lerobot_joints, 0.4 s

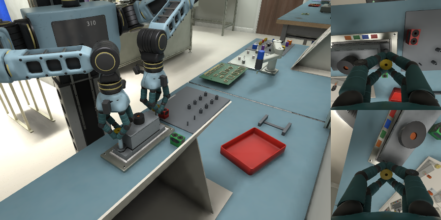R joints 92 26 -90 91 -89 90 -160, 490 -72 108, 0 0 -100, 72 70 0, 0, tips 19 -6 131, 19 7 131, -19 9 131, -19 -5 131. L joints 120 27 -122 104 -67 68 167, 448 89 108, 0 0 -100, -20 98 0, 0, tips 19 8 131, 19 -6 131, -19 -6 132, -19 8 131. Torso joints 680. Base. Camera 997 -270 508, -68 50 -53, 60 80 -2
{"right_j1.pos": 91.8, "right_j2.pos": 26.5, "right_j3.pos": -90.2, "right_j4.pos": 90.6, "right_j5.pos": -88.6, "right_j6.pos": 90.5, "right_j7.pos": -160.0, "right_grip.pos": 0, "right_thumb_x.pos": 18.9, "right_thumb_y.pos": -5.8, "right_thumb_z.pos": 130.8, "right_index_x.pos": 18.6, "right_index_y.pos": 7.5, "right_index_z.pos": 131.2, "right_middle_x.pos": -18.6, "right_middle_y.pos": 8.5, "right_middle_z.pos": 130.7, "right_ring_x.pos": -18.6, "right_ring_y.pos": -5.3, "right_ring_z.pos": 131.0, "left_j1.pos": 119.5, "left_j2.pos": 27.0, "left_j3.pos": -121.8, "left_j4.pos": 104.0, "left_j5.pos": -67.4, "left_j6.pos": 68.2, "left_j7.pos": 166.9, "left_grip.pos": 0, "left_thumb_x.pos": 19.1, "left_thumb_y.pos": 7.8, "left_thumb_z.pos": 130.8, "left_index_x.pos": 18.6, "left_index_y.pos": -6.2, "left_index_z.pos": 131.3, "left_middle_x.pos": -18.6, "left_middle_y.pos": -6.3, "left_middle_z.pos": 131.6, "left_ring_x.pos": -18.6, "left_ring_y.pos": 7.5, "left_ring_z.pos": 131.2, "t1.pos": 679.5, "forward.pos": 0.0, "left.pos": 0.0, "turn_left.pos": 0.0}

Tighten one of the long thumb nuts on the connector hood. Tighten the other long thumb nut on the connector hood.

{"right_j1.pos": 91.8, "right_j2.pos": 26.3, "right_j3.pos": -90.2, "right_j4.pos": 90.3, "right_j5.pos": -88.5, "right_j6.pos": 90.5, "right_j7.pos": -106.1, "right_grip.pos": 0, "right_thumb_x.pos": 18.8, "right_thumb_y.pos": 0.9, "right_thumb_z.pos": 128.4, "right_index_x.pos": 18.6, "right_index_y.pos": -3.0, "right_index_z.pos": 126.7, "right_middle_x.pos": -18.6, "right_middle_y.pos": -2.2, "right_middle_z.pos": 127.1, "right_ring_x.pos": -18.6, "right_ring_y.pos": 5.7, "right_ring_z.pos": 126.7, "left_j1.pos": 115.2, "left_j2.pos": 28.6, "left_j3.pos": -116.9, "left_j4.pos": 103.6, "left_j5.pos": -71.2, "left_j6.pos": 72.2, "left_j7.pos": 114.2, "left_grip.pos": 0, "left_thumb_x.pos": 19.0, "left_thumb_y.pos": 1.0, "left_thumb_z.pos": 128.1, "left_index_x.pos": 18.6, "left_index_y.pos": 5.2, "left_index_z.pos": 125.7, "left_middle_x.pos": -18.6, "left_middle_y.pos": 6.0, "left_middle_z.pos": 126.1, "left_ring_x.pos": -18.6, "left_ring_y.pos": -2.3, "left_ring_z.pos": 126.5, "t1.pos": 680.3, "forward.pos": 0.2, "left.pos": -0.1, "turn_left.pos": 0.0}
